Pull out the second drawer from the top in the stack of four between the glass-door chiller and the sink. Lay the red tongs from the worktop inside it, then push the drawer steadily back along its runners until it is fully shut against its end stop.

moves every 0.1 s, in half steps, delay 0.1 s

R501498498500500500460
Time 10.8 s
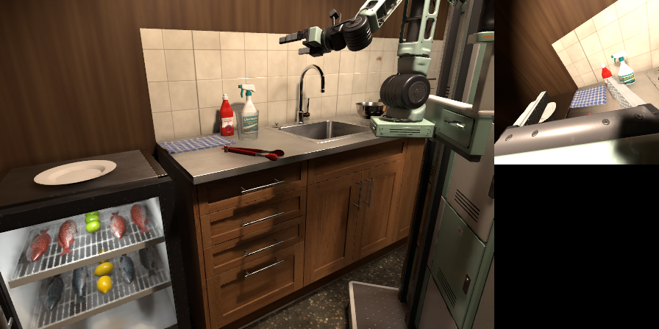C519 R536479510426507567567525570110e641425500

R502506497499502502460
R502516492496502502460
R503536483491506504460
R505558473485510505460
R504582461480514507462
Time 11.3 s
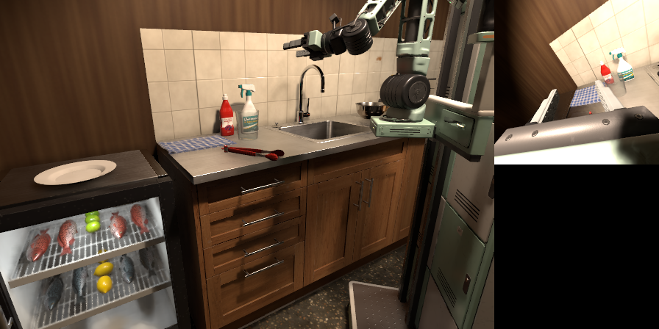C519 R536486507429509570568531566039e634425498

R507598453476516509500
R508606451475518511500
R509610449472518512500
R506612450472520512500
R507612453472520512500
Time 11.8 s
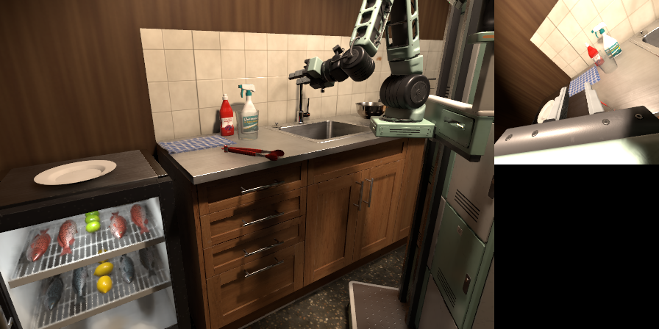C519 R538509497437518576573548549030e612429489

R504616454473520510500
R502614457471518511500
R499616462471518511500
R496616467471518511500
R492618474472520512500
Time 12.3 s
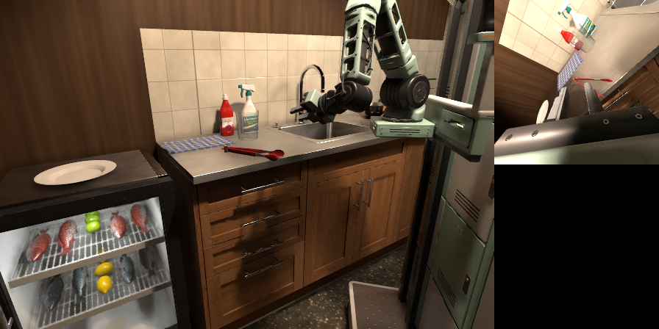C519 R537542485449533579573565520030e584446474

R490618478471520511500
R485620482471520511500
R482620487471518511500
R478620494471518513500e437578493
R478618499471518513500
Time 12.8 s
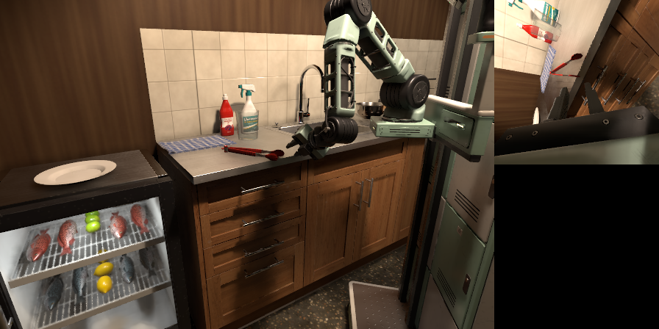C519 R534569482458546578568573494030e570461467

R472616504471518511500
R470614508471518511500
R467616513471518511500
R469614514472518512500e454580519
R466612515473518510500e456580528
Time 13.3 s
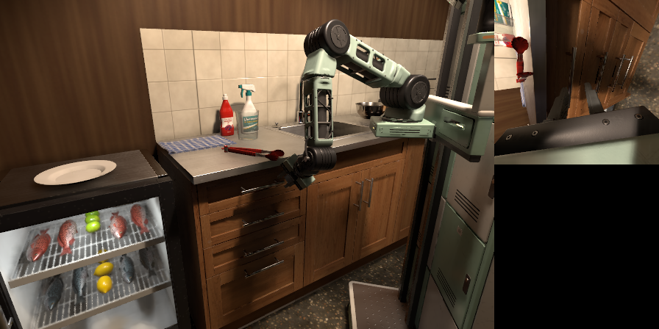C519 R526599484465560572557575465030e557481468

R465614516472518512500e459584530
R465608521472516512500e466574534
R469602526473516510500e470572540
R471584529476514509500
R477568531482512508500
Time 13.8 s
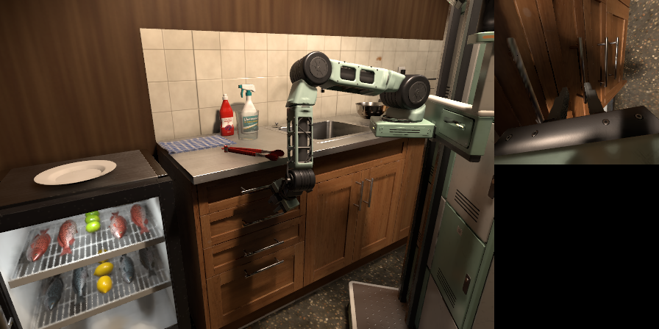C519 R518626489469572562543568441030e547501476

R483546525485508505500
R490530517491506504500
R495514509
hold
hold
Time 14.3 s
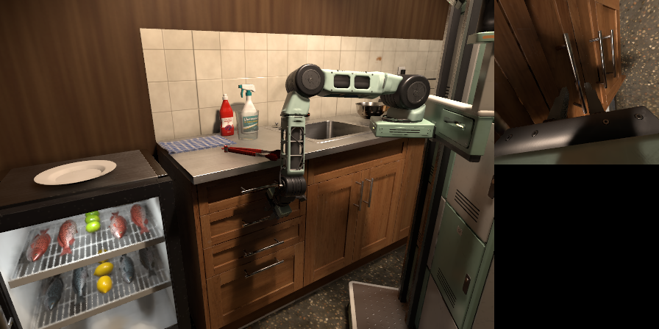C519 R514636494470576557536564433030e544509482

hold
hold
hold
R503496499
hold
R503496499
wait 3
R496506502
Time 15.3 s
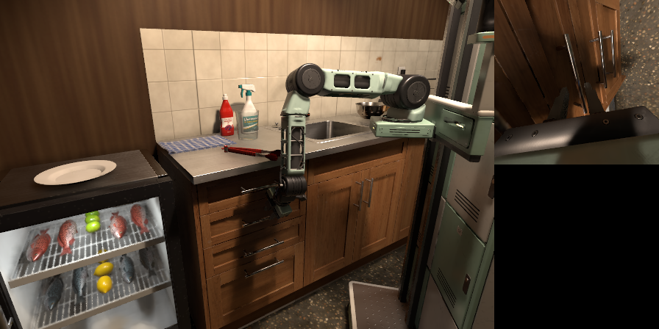C519 R514635494470576557536564433030e544509482

R492516509
R486530520
R483540525
R481544528
R483542529499500502500
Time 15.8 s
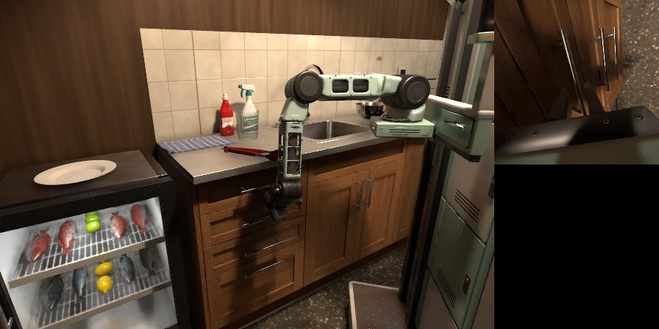C519 R511642498470576557536565433030e543514483

R487530522
R494518515
R497508505
hold
hold
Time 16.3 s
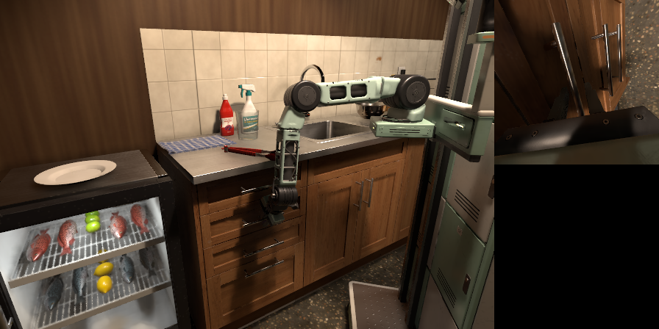C519 R508648502470576557536564433030e543521486

R503496499
hold
R501498498500500500470
R500498500
hold
hold
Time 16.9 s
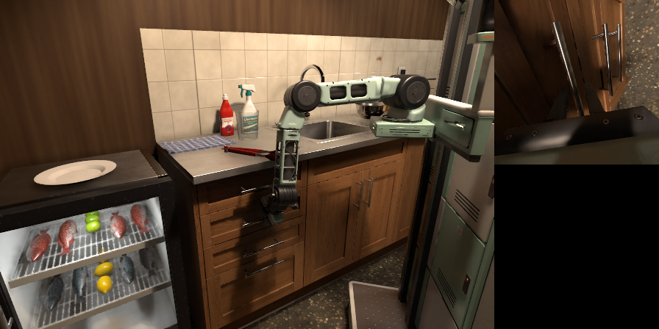C519 R508648502470577557536564433016e543521486

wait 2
R504500493
R507500488
R515500474
R524500459
R537500433e507500469
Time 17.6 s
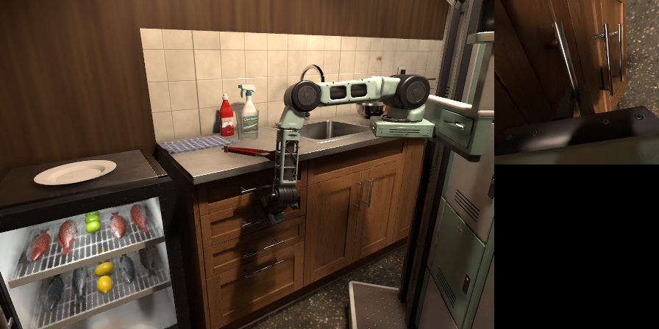C519 R509648502469576557536565433012e543521485

R551500409e509504457
R556500396
R552500403
R549500404
R550500402
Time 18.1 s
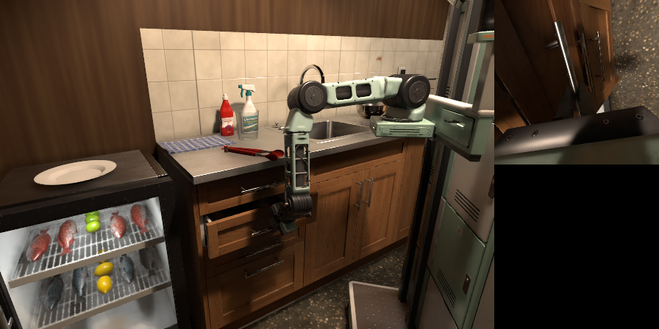C519 R519648484470576558536565433012e545522474

R552500400
R552500400e522514446
R550500399e525514450
R550500399
R550500399
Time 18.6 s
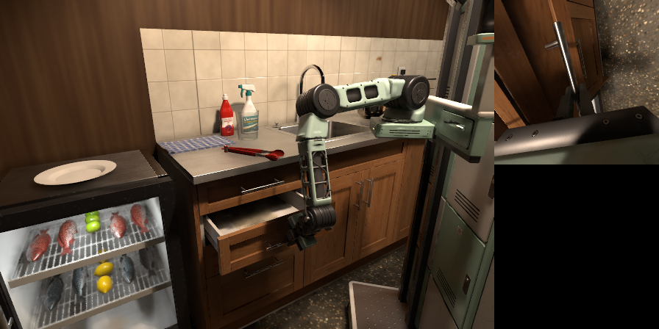C519 R531648461470576558536565433012e551525460

R548500398
R546500402
R544500405
R538500416e530516460
R531500428e525514469
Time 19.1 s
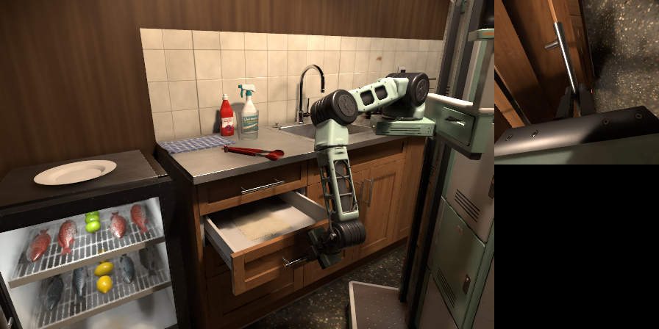C519 R543648439470576558536565433012e560529446

R520500447e518514478
R511500462e514508485
R503500476
hold
hold
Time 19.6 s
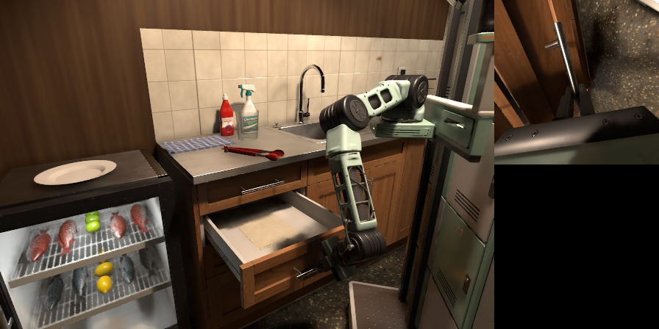C519 R549648428471576558536565433012e564532441

hold
R500500500500500500500
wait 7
R500498500500500500518
hold
hold
hold
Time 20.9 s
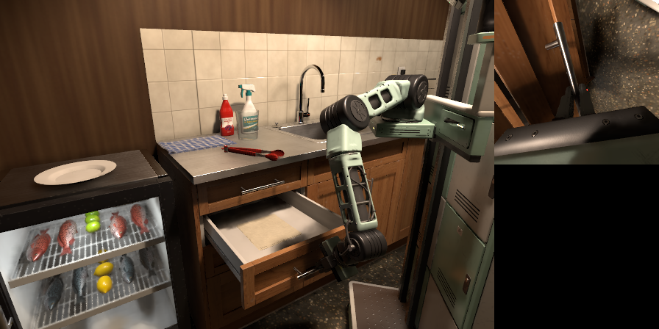C519 R549648428471576558537565433020e564532441

hold
R501494494
R502486485497500501500
R507466472496500502500
R515446462
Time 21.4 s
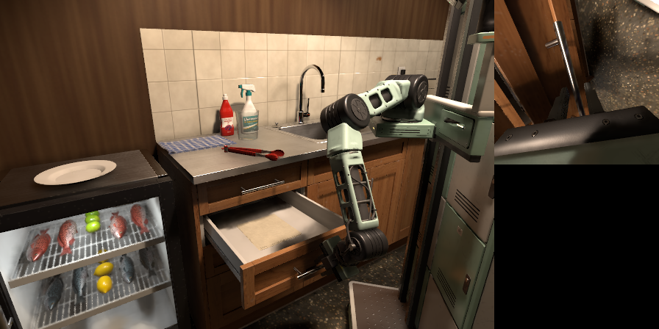C519 R550645425470577557536564432030e564530440

R519420464502492497500
R512396479508480491500
R502382497512472488500e490402517
R498378508514468485500e488398528
R494378515514466485500e490400533
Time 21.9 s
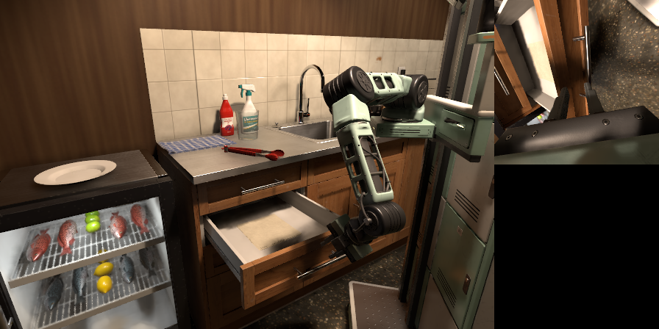C519 R552620421466576556551565444030e564509441

R492376514514464485500e496400535
R491380516514466485500
R491384520515466483500
R488392528516466484500
R482400534515466486500e505418554
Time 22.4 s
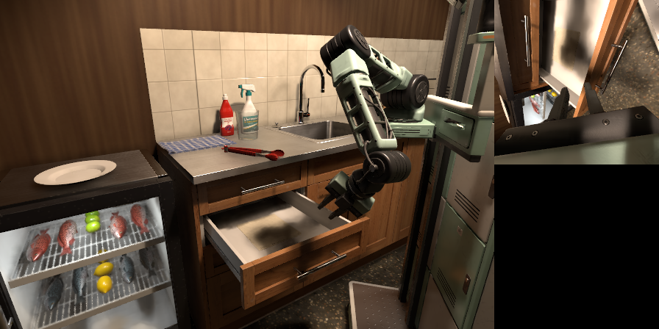C519 R549591425460575553574561471030e565484451

R478410541514466485500e505422563
R476418549514466485500e504426568
R472426555514464485500
R468436562514466485500
R465446572514466485500
